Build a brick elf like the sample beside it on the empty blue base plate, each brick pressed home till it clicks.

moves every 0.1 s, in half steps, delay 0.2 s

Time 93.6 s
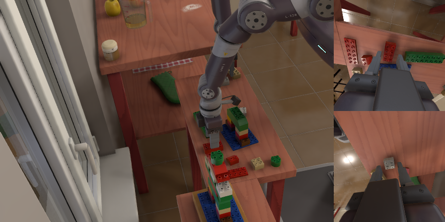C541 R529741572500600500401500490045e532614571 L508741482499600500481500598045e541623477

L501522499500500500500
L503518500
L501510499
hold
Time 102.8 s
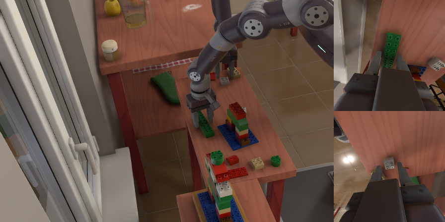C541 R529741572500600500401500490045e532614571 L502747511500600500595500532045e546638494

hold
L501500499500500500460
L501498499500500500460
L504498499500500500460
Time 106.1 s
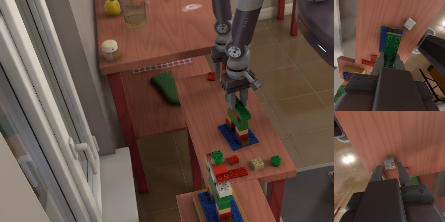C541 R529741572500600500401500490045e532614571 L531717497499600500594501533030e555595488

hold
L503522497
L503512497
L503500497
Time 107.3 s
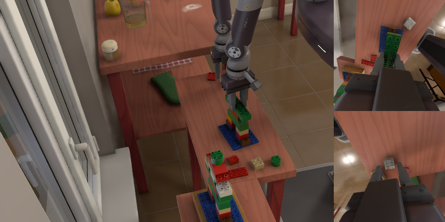C541 R529741572500600500401500490045e532614571 L531717497500600500594501533030e555595488

L501498499500500500500
hold
L501490499
L501478499
L511460503500504500500
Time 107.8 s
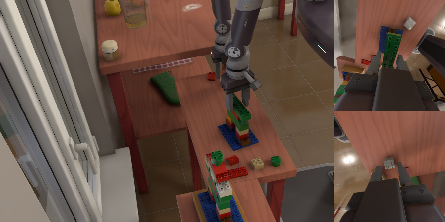C541 R529741572500600500401500490045e532614571 L531717497500600500594500534045e555594488

L526440514500510500500
L544446528500516500500
L563472545500518500500
L558510558500518500500
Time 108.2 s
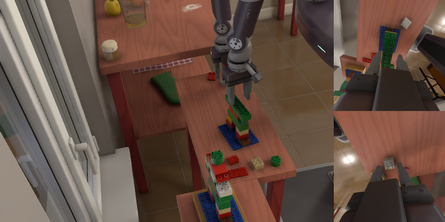C541 R529741572500600500401500490045e532614571 L534707499499600500596501529045e561585490

L535546563501520499500
L509570560501520499500
L489580553501520499500
L482584546501520499500
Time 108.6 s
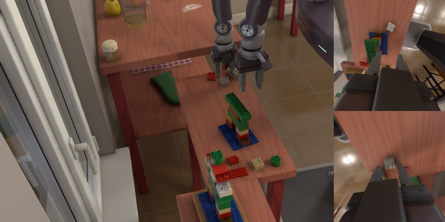C541 R529741572500600500401500490045e532614571 L543712512499600500599501515045e564591501

L481586539501518501500
L486580529501516501500
L492568518501514501500
L497550508501510501500
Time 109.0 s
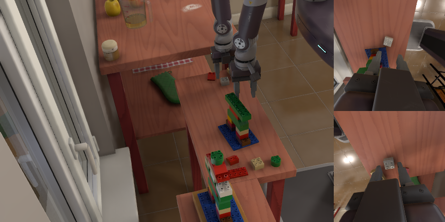C541 R529741572500600500401500490045e532614571 L539730521500600499600500501045e559610508

L500532503501506501500
L501518499501504501500
hold
hold
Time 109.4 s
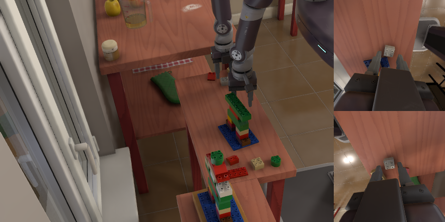C541 R529741572500600500401500490045e532614571 L538740523500600500600500494045e558618509

hold
L501510501
L501520504
L503526503
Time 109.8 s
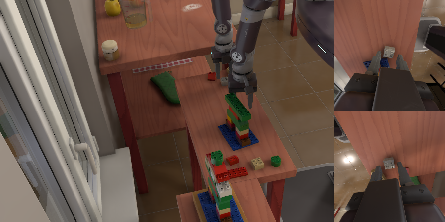C541 R529741572500600500401500490045e532614571 L538741523500600500600500493045e558619509

L503524500
L501520499
L501514499
L501506499
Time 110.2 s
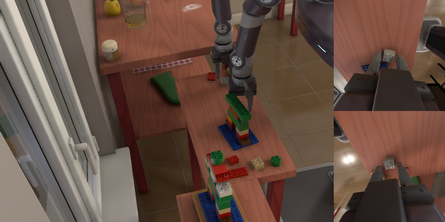C541 R529741572500600500401500490045e532614571 L538746524500600500600500493045e558624510

hold
hold
L501498499500500500460
L501498499500500500460
L501498499500500500460
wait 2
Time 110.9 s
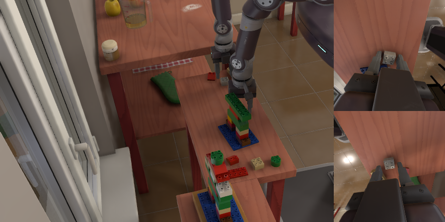C541 R529741572500600500401500490045e532614571 L538748524500600500600500493045e558625510

hold
L503500497500500500469
hold
L503492497
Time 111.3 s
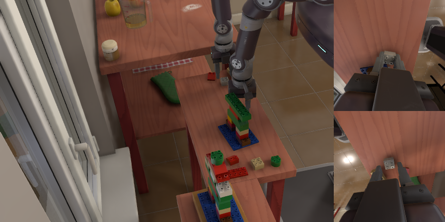C541 R529741572500600500401500490045e532614571 L538748524500600500600500493030e558625510

L503476497
L508452490
L515428475
L522414464
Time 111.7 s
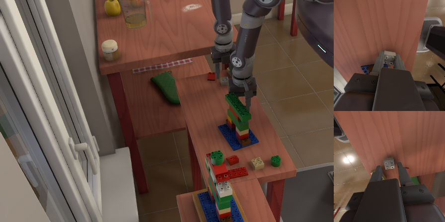C541 R529741572500600500401500490045e532614571 L539743523500600500600500493030e558620509

L528408456
L528408450499498499500
L525408447499494499500
L516414440499484499500
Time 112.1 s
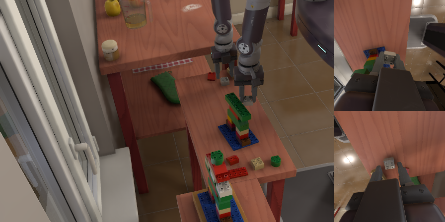C541 R529741572500600500401500490045e532614571 L543724514499600500600501494030e561600503

L505424431499472499500
L487444423499464499500
L466468418500464500500
L454490423500466500500
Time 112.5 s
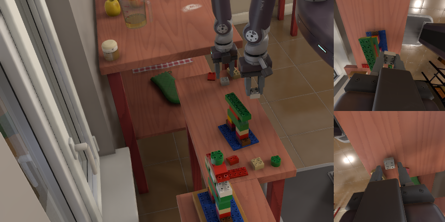C541 R529741572500600500401500490045e532614571 L544708500500600500599500512030e564584491

L458504436497472500500
L470512455499480501500
L487518477499490501500
L498514491
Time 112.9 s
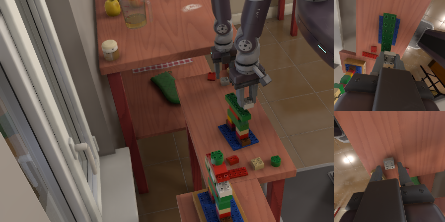C541 R529741572500600500401500490045e532614571 L535708487500600500595500532030e559585481

L500506497
hold
hold
hold
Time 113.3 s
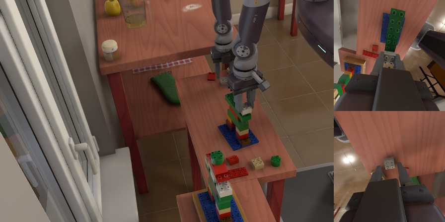C541 R529741572500600500401500490045e532614571 L535710486500600500594500533030e558587480

R501508499 L503502500
R501520499 L503506500
R501524499 L500506500
R501524499 L500506500
R500518500 L501510499
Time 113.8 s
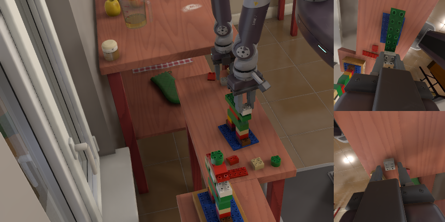C541 R529744572500600500401500490045e532617571 L535711486500600500594500533030e557588481

R503512500 L503512497
R501506499 L503514497
L503516497
L503518497
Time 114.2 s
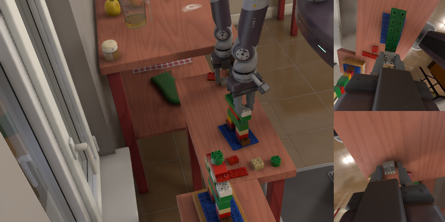C541 R529748572500600500401500490045e531621572 L535713486500600500594500533030e556589481

L501518499
R499500499500502500460
R500500500500502500460
R500498500500500500464
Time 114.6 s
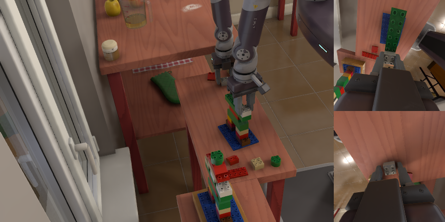C541 R529748572500600500401500490045e531621572 L535713486499600500594501533030e556589481

hold
L503512497
L503504497
L503498497
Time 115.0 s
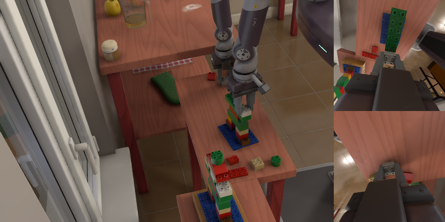C541 R529748572500600500400500490030e531621572 L535713486499600500594501533030e556589481

hold
hold
hold
hold
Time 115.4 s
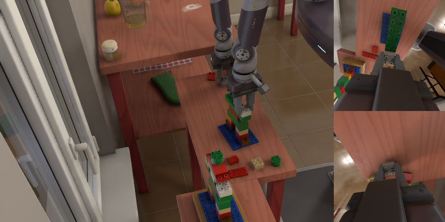C541 R529748572500600500400500490030e531621572 L535713486500600500594500533030e557589481

hold
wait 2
L504498499500500500515
hold
hold
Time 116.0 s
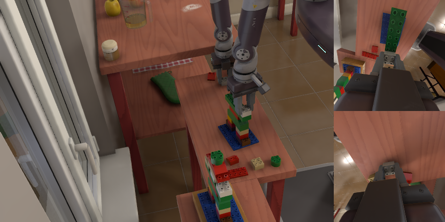C541 R529748572500600500400500490030e531621572 L535713486500600500594500533030e557589481

hold
R501490499 L501490499
R502476496 L501474499
R502458479500498500500 L505454487
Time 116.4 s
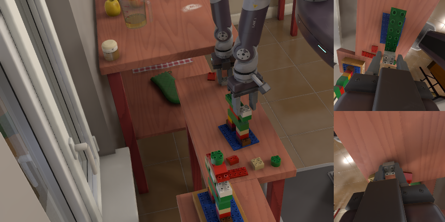C541 R529748572500600500400500490030e531621572 L535713486500600500594500533045e557589481

R504442453500496500500 L511438468
R508434431500494500500 L517464447500502500500
R508436417500492500500 L520524433
R507438413500490500500 L520572430500502500500
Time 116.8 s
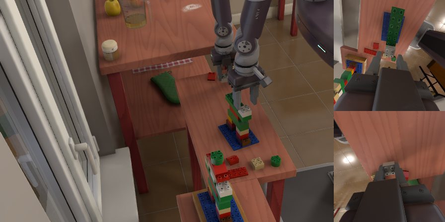C541 R529738566500600500401500488030e533609563 L536702482499600500594501533045e562580475

R504440412499490499500 L517590436500502500500
R507440413499492499500 L517594444500502500500
R508440414499492499500 L517596450500502500500
R508442411500490500500 L515590460
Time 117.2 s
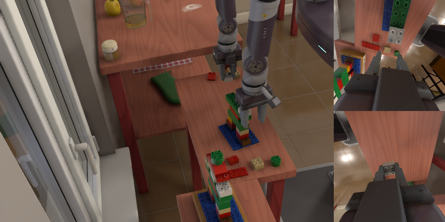C541 R530725547500600500402500482030e538596546 L540718468500600500595500531045e553594466

R507444410500490500500 L510580472500502503500
R506448405500490500500 L505562485
R507454404499492499500e524482467 L503542494499502501500e469542493
R507466401499492499500e539486448 L503522500
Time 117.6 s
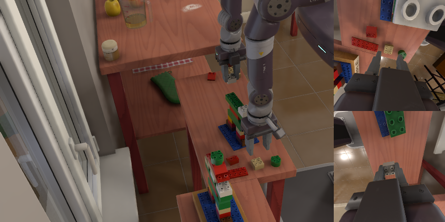C541 R531713528499600500403499475030e546586532 L542736460500600500595500530045e548611460

R506480397500492500500 L501508501
R507494407500492500500
R505504422499492499500
R503514446 L501500501
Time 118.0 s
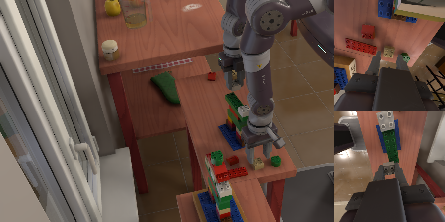C541 R532707509499600501405500470030e553584523 L542741459500600500596500529045e545614460

R503518473
R502514493
R501506501
hold
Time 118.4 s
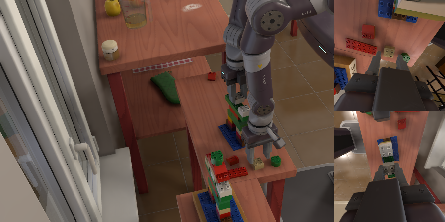C541 R532710497500600500406500467030e554589515 L542741459500600500596500529045e545614460

hold
hold
hold
hold
L500498503
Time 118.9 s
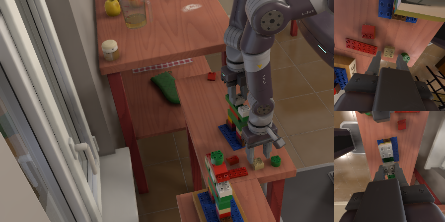C541 R532711497500600500406500467030e554589515 L542741459500600500596500529045e545614460

L498498504
R501500504
hold
R501498501
L503500500
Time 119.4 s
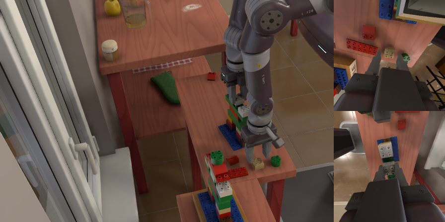C541 R532711497500600500406500467030e553589515 L542741460500600500596500529045e545614461

R503502500 L503510500
R503506500 L503520500
R503508500 L501524501500498500500
R501508501 L501524501
R501510501 L501518501
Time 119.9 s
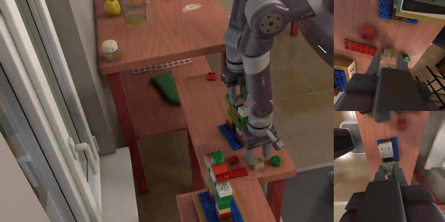C541 R532712497500600500406500467030e553590515 L542744460500600500596500530045e544618461

R501510501 L501512501
R501514501 L500506500
R501516501
R501516501 L500500500
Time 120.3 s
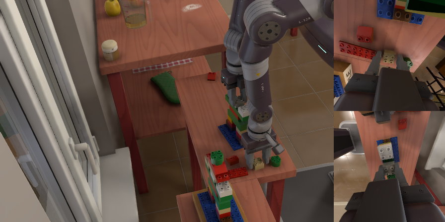C541 R532713497500600500406500467030e553591514 L542748460500600500595500530045e544621461

hold
L500500500500500500460
L500498500500500500460
L500498500500500500460
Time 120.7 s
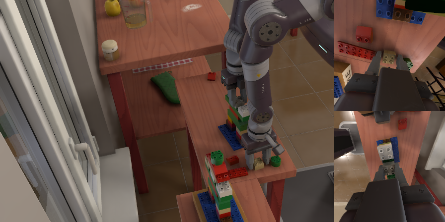C541 R532714497500600500406500467030e552592514 L542748460500600500595500530045e544621461

L500498500500500500490
R501512501 L500498500500500500490
R501502501 L500498500500500500490
R501498501
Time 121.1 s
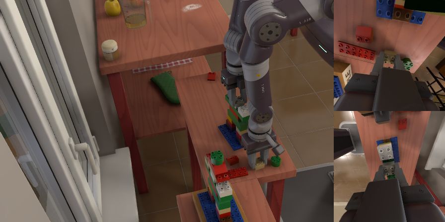C541 R532714497500600500406500467030e552592514 L542748460500600500595500530030e544621461

hold
R504496502
hold
hold
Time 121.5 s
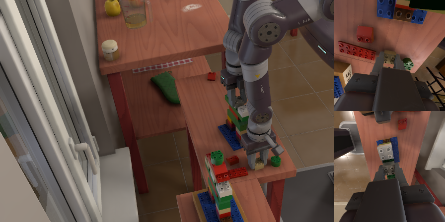C541 R532713497500600500406500467030e553591514 L542748459500600500595500530030e544621460

R501498501 L501500501
hold
hold
hold
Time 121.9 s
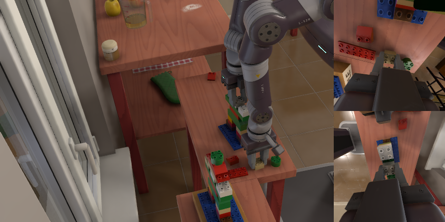C541 R532713497500600500406500467030e553591514 L542748460500600500595500530030e544621461

R501498501500498500515
hold
hold
hold
R503496500
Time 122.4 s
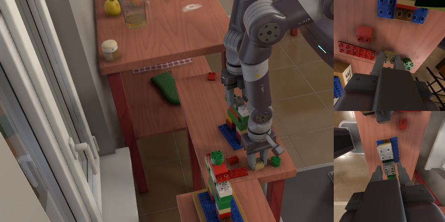C541 R532713497500600500406500466045e553591514 L542748460500600500595500530030e544621461

R503484503
R503470506499504501500
R502466517499516501500
R503472527500528500500
R505480536501536499500
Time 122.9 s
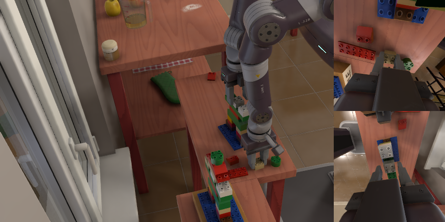C541 R532710498500600500406500467045e554588516 L542748460500600500595500530030e544621461

R505486541501538499500 L501496501
R504492543500538500500 L501484501
R505496541500538500500 L501466501
R506498543500538500500 L500438506
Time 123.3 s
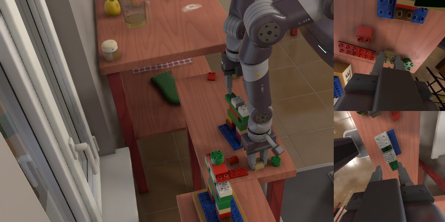C541 R533705506500600500400500494045e554583522 L542748460500600500595500530030e544620461

R505500544500538500500 L499414511
R505502544500538500500 L499402517
R505504544501538501500 L498398521500498500500
R506506543501538501500e494500508 L493398528e547408522
